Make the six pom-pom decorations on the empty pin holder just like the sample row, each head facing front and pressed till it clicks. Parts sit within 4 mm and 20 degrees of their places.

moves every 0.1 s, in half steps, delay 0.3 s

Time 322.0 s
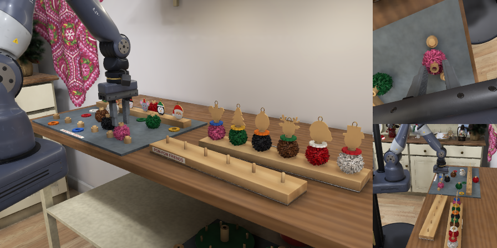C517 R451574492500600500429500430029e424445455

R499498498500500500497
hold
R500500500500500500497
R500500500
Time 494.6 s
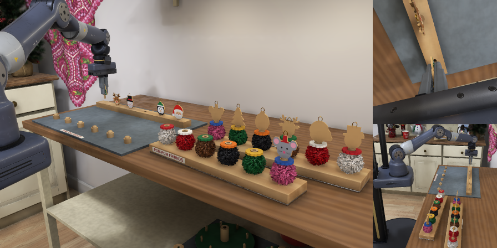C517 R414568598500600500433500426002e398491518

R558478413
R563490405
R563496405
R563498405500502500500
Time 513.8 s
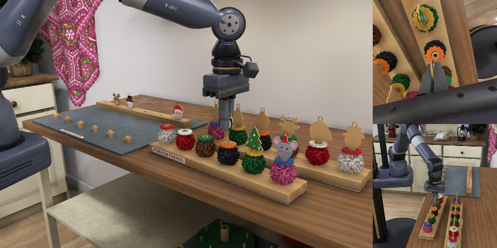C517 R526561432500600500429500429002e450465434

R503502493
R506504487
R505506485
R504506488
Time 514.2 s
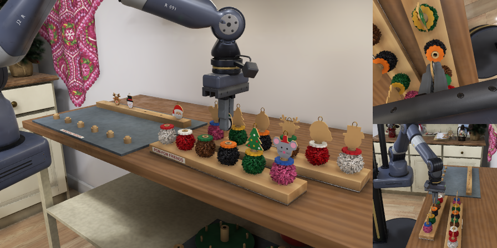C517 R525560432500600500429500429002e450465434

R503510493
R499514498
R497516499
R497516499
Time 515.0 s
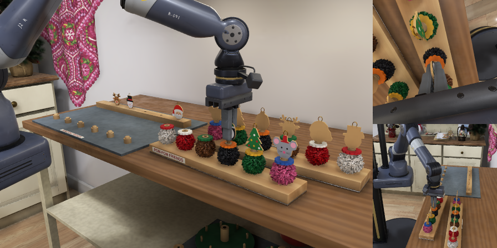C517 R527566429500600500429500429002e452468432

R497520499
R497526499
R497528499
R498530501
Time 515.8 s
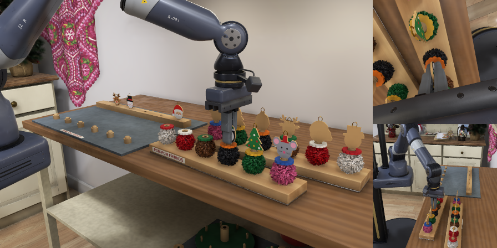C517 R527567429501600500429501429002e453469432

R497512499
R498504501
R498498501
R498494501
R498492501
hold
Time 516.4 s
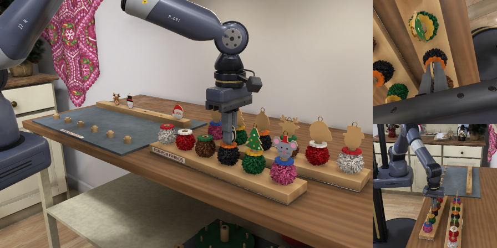C517 R527567429500600500429500429002e453469432

hold
hold
R497500499
R497504499
hold
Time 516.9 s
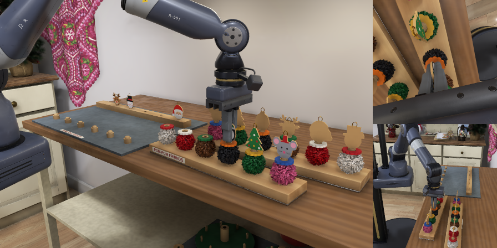C517 R527566429500600500429500429002e453469432

R498502501
hold
hold
hold
R497500499500500500518
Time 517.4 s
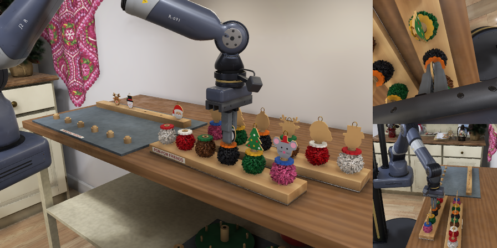C517 R527567429500600500429500429002e453469432

hold
hold
R498498501
hold
hold
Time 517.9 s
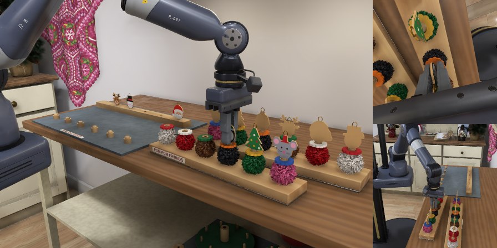C517 R527567429500600500429500429015e453469432

R500478500
R500456500
R498436501
R497428502
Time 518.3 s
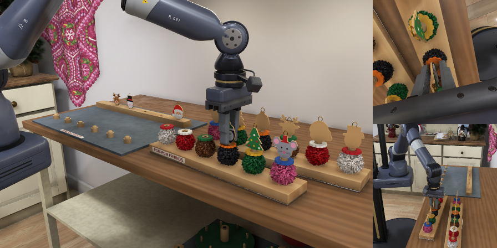C517 R527567429500600500429500429020e453469432

R495432508
R487446517
R474466541
R459482566
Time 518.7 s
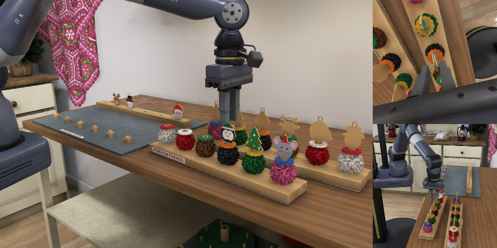C517 R527555430500600500429500429020e449464432

R448496583
R442502591
R441506594
R440508595501498502500
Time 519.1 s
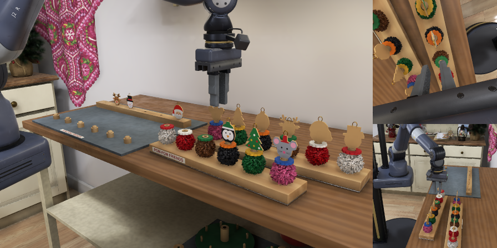C517 R520547440500600500429500429020e443458436

R440508595
R441508594
R441508594500500500500
R441506594
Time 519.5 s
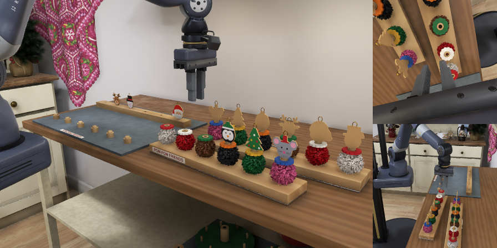C517 R507549461500600500430500429020e435452445

R441506594500498500500
R441508594
R443508593
R441508594
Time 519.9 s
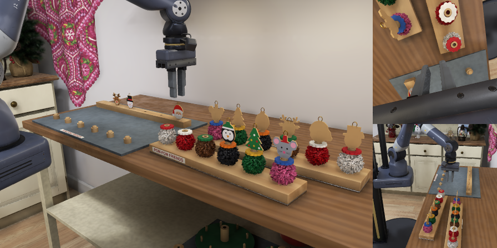C517 R495551482500600500430500429020e428449453

R441508594
R441508594500498500500
R441508594
R440508595
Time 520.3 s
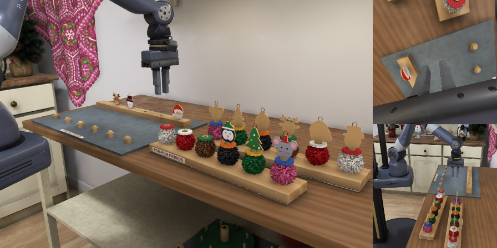C517 R482552503500600500430500428020e423449462

R442508591
R443506593501498502500
R441508594
R443508593
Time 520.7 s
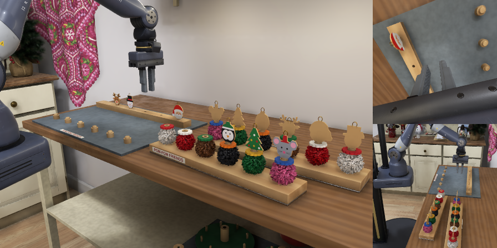C517 R469554524500600500431500428020e419451472

R441508594
R443508593
R441508594502498499500
R442508591
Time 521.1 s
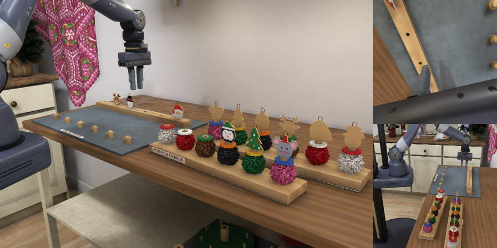C517 R456556544500600500432499427020e416455483

R444508588
R450510582
R458510572
R463512561500498500500
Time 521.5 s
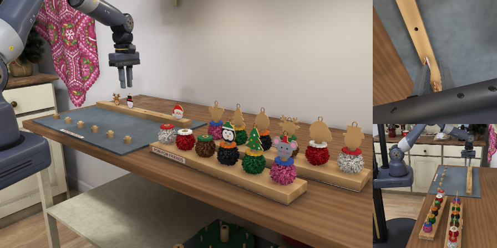C517 R443558565500600500432500427020e411463494

R469514548
R476514537
R484510527
R487508517
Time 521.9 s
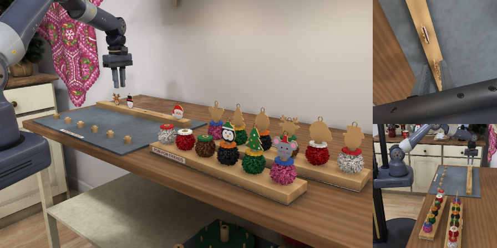C517 R434561580500600499433500426020e408472505

R494504509
hold
hold
hold
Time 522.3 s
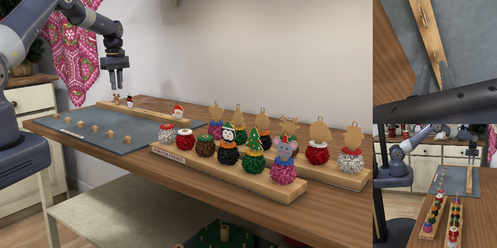C517 R430564586500600499433500426020e406478509

hold
hold
R501498494
R503498493
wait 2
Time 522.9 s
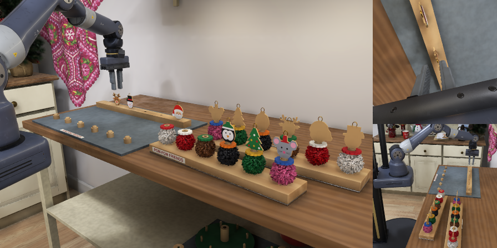C517 R430564586500600500433500426020e406478510

hold
R495510496
R491524494
R494538494
R498546497
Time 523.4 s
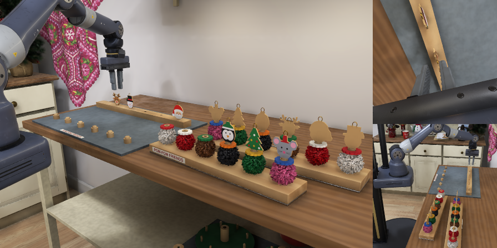C517 R431564585500600500433500426020e406478509

R501548497
R501540497
R501530497
R501520497
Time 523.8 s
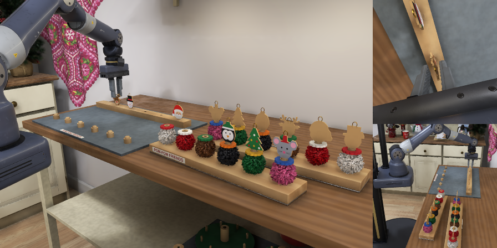C517 R429573585500600500433500426020e406480511

R501508497
hold
hold
R499498498501500502480
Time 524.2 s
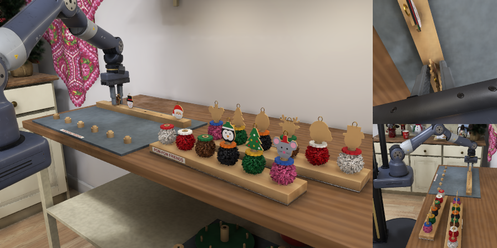C517 R429579585500600500433500426020e407483512

hold
hold
hold
hold
hold
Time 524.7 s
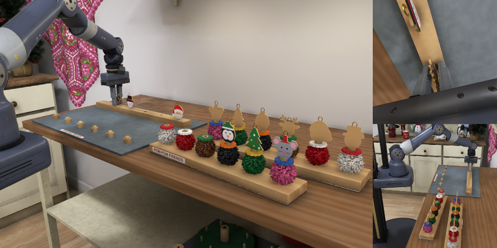C517 R429579585499600500433500426010e407483512

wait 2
R501480497
R502458496
R506434491
R512422481
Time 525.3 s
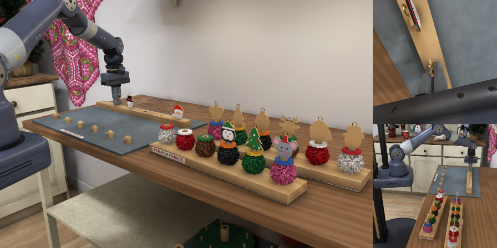C517 R429579585499600500433500426002e407483512

R520422464
R529436448500502500500
R542454428
R550474414
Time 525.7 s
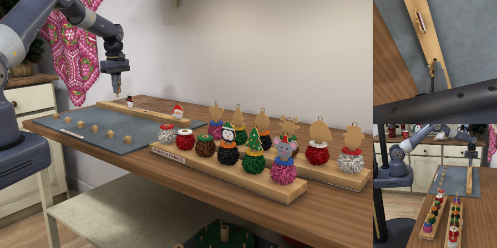C517 R431566583500600500433500426002e407477508

R554488406
R555496404
R553498405499502498500
R553498405
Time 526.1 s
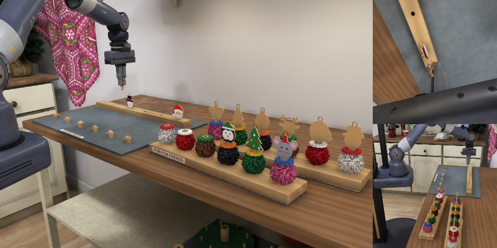C517 R441556566500600501432500427002e409464497

R554498406
R554500406
R553500405500502500500
R553498405
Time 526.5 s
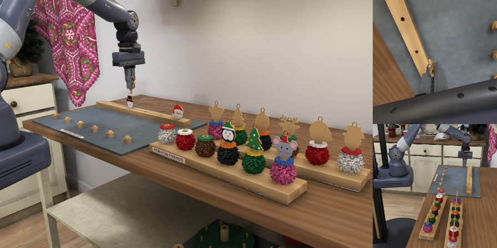C517 R453556546500600500432500427002e413456486

R554498406
R554498406
R552498407
R552500407500502500500
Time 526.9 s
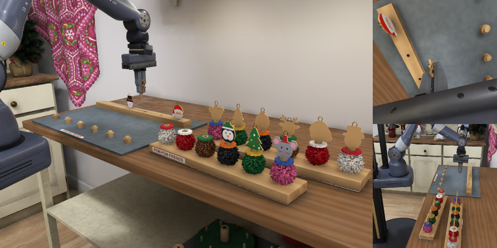C517 R465556525500600501431501428002e417451475

R554500406
R554500406
R552500407
R552500407
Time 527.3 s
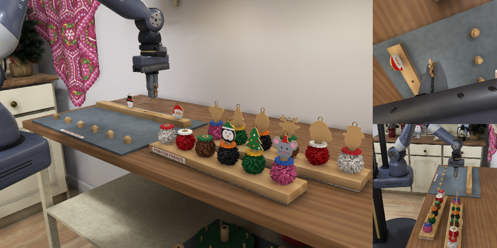C517 R477556505500600501430501428002e421449465

R552498407498502501500
R552498407
R554500406
R554500409
